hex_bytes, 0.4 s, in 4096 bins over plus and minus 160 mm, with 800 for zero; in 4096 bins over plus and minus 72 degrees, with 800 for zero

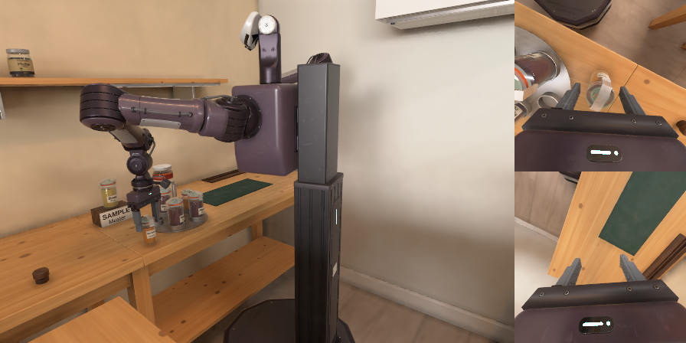R 59 259 1626, 0 100 0, -99 0 13, 73. L -383 422 989, 0 100 0, -35 0 -93, 73. Base. Camera 494, -1 25 97, 100 3 0

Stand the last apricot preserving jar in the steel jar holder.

800800800800800800569800800800800800800A4F800800800
